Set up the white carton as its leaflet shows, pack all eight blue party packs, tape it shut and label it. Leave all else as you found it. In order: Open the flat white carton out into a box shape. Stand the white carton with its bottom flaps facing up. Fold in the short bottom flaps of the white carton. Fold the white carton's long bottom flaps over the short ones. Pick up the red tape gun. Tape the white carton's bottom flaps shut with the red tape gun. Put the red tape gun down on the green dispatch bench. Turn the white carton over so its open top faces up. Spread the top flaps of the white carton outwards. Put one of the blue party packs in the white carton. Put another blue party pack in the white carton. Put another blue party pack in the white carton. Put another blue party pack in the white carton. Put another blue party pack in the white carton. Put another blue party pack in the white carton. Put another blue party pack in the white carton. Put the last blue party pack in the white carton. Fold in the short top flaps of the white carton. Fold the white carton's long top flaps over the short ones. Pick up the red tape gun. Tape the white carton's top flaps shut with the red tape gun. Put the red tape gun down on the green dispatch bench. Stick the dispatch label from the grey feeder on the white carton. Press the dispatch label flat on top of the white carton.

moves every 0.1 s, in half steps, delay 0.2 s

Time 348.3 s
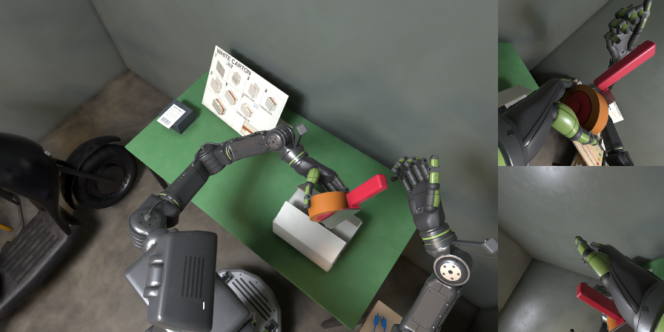C562 R567665328418461541543505590000t564596580i523580605m505584611r487578606l469569592e567738240 L535706327505504400405469494096t515511623i521387620m504392625r487397622l472400605e450745386

L496492495497500498500
hold
hold
L496496500
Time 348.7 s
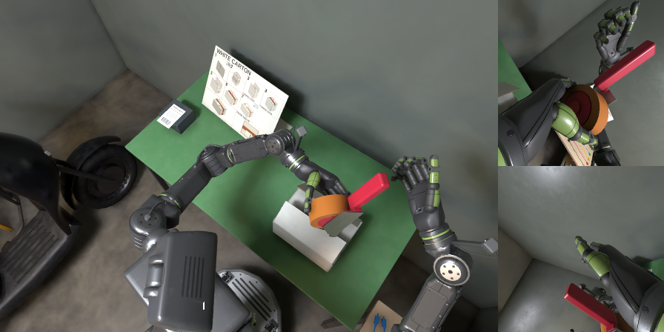C562 R567665329418461541543505590000t564596580i523580605m505584611r487578606l469569592e567738240 L535702324504498400405470497096t515511623i521387620m504392625r487396622l472400605e452746384

hold
R497496498 Lt497474502m502523502
L495496501
hold
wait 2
